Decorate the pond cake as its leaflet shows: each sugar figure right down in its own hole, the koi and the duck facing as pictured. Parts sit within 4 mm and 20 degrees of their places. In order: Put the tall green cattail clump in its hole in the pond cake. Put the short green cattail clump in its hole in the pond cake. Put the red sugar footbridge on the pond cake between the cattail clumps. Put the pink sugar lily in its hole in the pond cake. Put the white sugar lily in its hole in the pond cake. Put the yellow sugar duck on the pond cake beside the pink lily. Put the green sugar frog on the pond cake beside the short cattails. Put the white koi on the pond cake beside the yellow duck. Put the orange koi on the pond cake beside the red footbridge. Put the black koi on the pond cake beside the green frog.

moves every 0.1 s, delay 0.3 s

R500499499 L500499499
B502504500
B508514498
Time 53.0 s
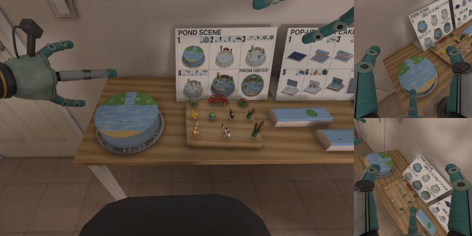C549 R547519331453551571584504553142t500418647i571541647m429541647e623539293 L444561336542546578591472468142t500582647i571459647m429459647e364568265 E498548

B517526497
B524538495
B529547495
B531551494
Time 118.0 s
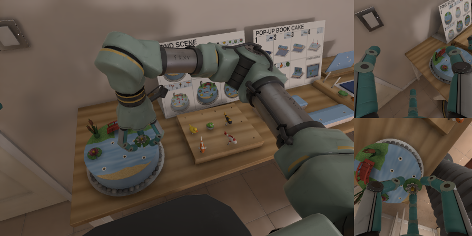C547 R476597319500600501533501405039t500472646i523513646m476514646e541554340 L395560306518546587596472495142t500582647i571459647m429459647e359556194 E481546

hold
R501499499500499500500
hold
hold
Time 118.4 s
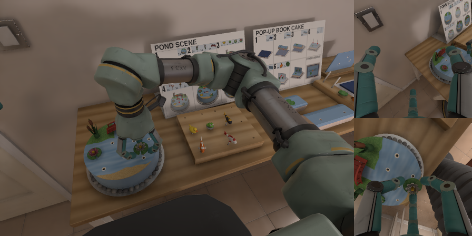C547 R474602316500600500533501405039t500472646i523513646m476514646e539558340 L395560306518546587596472495142t500582647i571459647m429459647e359556194 E481546

R502502500
R502506500500500501500
R502508500
R502508500
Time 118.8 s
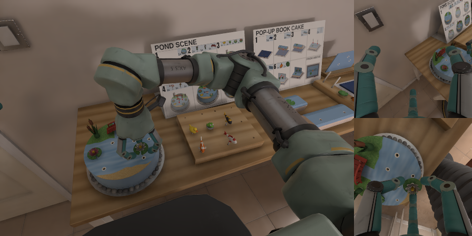C547 R474602316500600500533500406039t500472646i523513646m476514646e539558340 L395560306518546587596472495142t500582647i571459647m429459647e359556194 E481546

R502508500
R501508499
R501509499e500512499
R501511499
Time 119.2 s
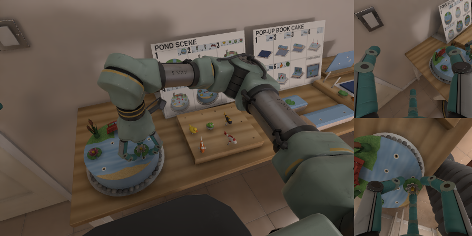C547 R474605317499600500533501406039t500472646i523513646m476514646e540560340 L395560306518546587596472495142t500582647i571459647m429459647e359556194 E481546

R502512499
R502510499
R502508499
R501506500
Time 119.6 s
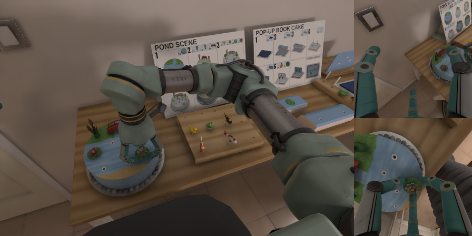C547 R474609317499600500533500406039t500472646i523513646m476514646e540564339 L395560306518546587596472495142t500582647i571459647m429459647e359556194 E481546

R501503500
hold
hold
hold
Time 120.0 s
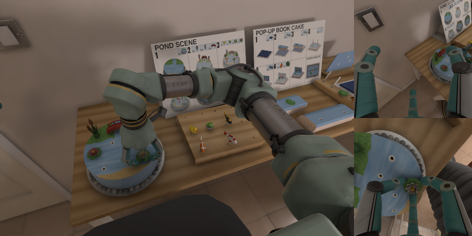C547 R475612317499600500533500406039t500472646i523513646m476514646e540566339 L395560306518546587596472495142t500582647i571459647m429459647e359556194 E481546

Rt500501500i499499500m501499500
Rt500499500i500499500m500499500
Rt500498500i501501500m499501500
Rt500497500i503501500m497501500
Rt500498500
Rm498501500
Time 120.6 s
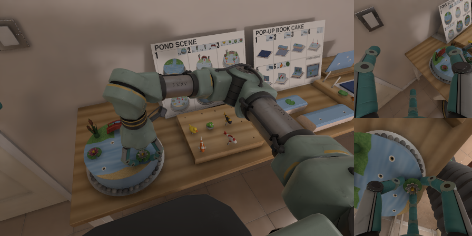C547 R475612317499600500533500406039t500471646i523513646m476514646e540566339 L395560307518546587596472495142t500582647i571459647m429459647e359556194 E481546

R501497499i502501501
R501491499i502501501m498501501
R503482500500501500500i502501501
R506473503500502500500i502501500
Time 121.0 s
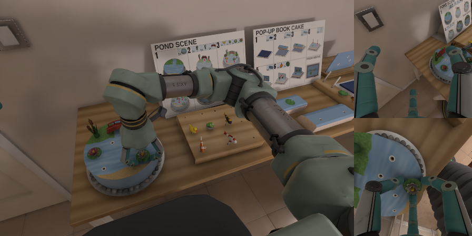C547 R474612317499600500533501406043t500469646i524514646m475515646e540566339 L395560307518546587596472495142t500582647i571459647m429459647e359556194 E481546

R515471511500503500500
R527474521500504500500
R538482531500504500500
R544489536500505500500
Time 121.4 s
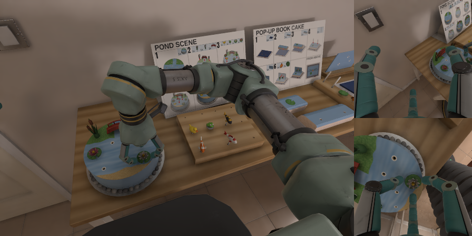C547 R475608317499600500532501405046t500469646i526515646m473516647e541563339 L395560306518546587596472495142t500582647i571459647m429459647e359556194 E481546

R546494537500505500500
R545498537500505500500
R545502536500505499500
R544507536500505499500
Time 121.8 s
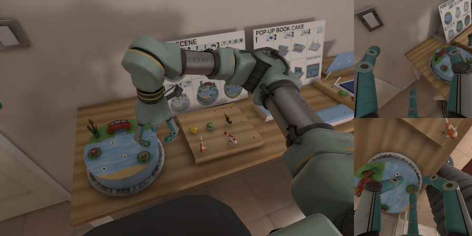C547 R486600327499600500527501404047t500469646i527516646m473516647e554557341 L395560306518546587596472495142t500582647i571459647m429459647e359556194 E481546

R542511534500505500500e538507490
R538516531500505500500
R530520523500504500500
R520522515500504499500
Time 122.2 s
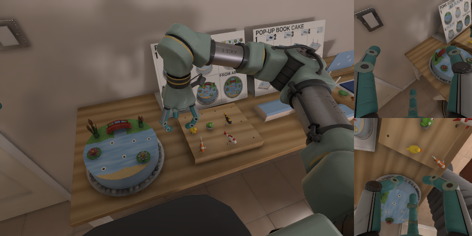C547 R502601341500600500521500402047t500469646i527516646m473516647e571555338 L395560306518546587596472495142t500582647i571459647m429459647e359556194 E481546

R510518507
R504510502
hold
hold
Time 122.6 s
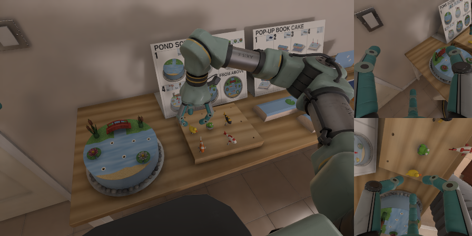C547 R513608350500600499516499401047t500469646i527516646m473516647e581559335 L395560306518547587596472495142t500582647i571459647m429459647e359555194 E481546

hold
R500505499501500501500
R500512498
R500521498
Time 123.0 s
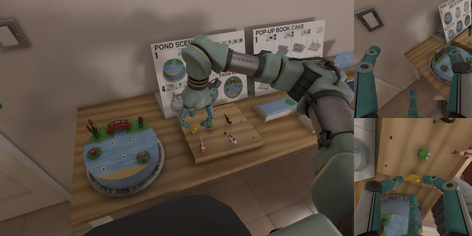C547 R514611351500600500515499401047t500469646i527516646m473516647e582561335 L395560306518546587596472495142t500582647i571459647m429459647e359555194 E481546

R501524498
R501521499
R501515499
R501507499
